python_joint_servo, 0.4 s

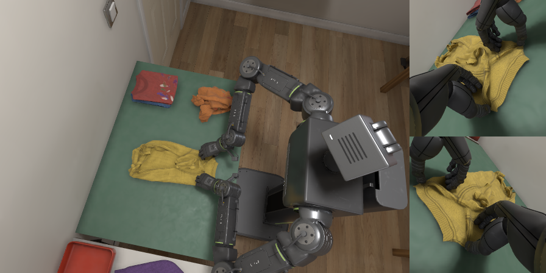R joints 68 42 -112 124 14 -62 86, 396 -75 15, 1 1 -100, 92 39 1, 35, tips 13 15 104, 18 63 105, 3 63 105, -11 63 102, -23 65 92. L joints 46 39 -89 124 11 -72 71, 383 45 15, 1 0 -100, -93 37 -1, 34, tips 13 -16 105, 18 -63 106, 3 -63 105, -10 -63 102, -24 -64 92. Torso joints 727. Base. Camera 423 269 1155, 1 -36 -93, -98 -20 7
right.servo_j([1.184, 0.731, -1.962, 2.161, 0.238, -1.080, 1.496])
right.gripper.move(0.035)
right.move_thumb(0.013, 0.015, 0.104)
right.move_index(0.018, 0.063, 0.105)
right.move_middle(0.003, 0.063, 0.105)
right.move_ring(-0.011, 0.063, 0.102)
right.move_little(-0.023, 0.065, 0.092)
left.servo_j([0.796, 0.678, -1.558, 2.162, 0.189, -1.260, 1.238])
left.gripper.move(0.034)
left.move_thumb(0.013, -0.016, 0.105)
left.move_index(0.018, -0.063, 0.106)
left.move_middle(0.003, -0.063, 0.105)
left.move_ring(-0.010, -0.063, 0.102)
left.move_little(-0.024, -0.064, 0.092)
torso.move(0.727)
base.move(0.000, 0.000, 0.000)

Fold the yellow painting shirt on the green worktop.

right.servo_j([1.184, 0.730, -1.963, 2.157, 0.244, -1.077, 1.494])
right.gripper.move(0.022)
right.move_thumb(0.013, 0.022, 0.105)
right.move_index(0.018, 0.056, 0.105)
right.move_middle(0.003, 0.057, 0.105)
right.move_ring(-0.011, 0.054, 0.102)
right.move_little(-0.023, 0.057, 0.092)
left.servo_j([0.795, 0.677, -1.560, 2.156, 0.196, -1.259, 1.236])
left.gripper.move(0.018)
left.move_thumb(0.013, -0.024, 0.105)
left.move_index(0.018, -0.052, 0.105)
left.move_middle(0.003, -0.055, 0.105)
left.move_ring(-0.010, -0.055, 0.102)
left.move_little(-0.024, -0.057, 0.092)
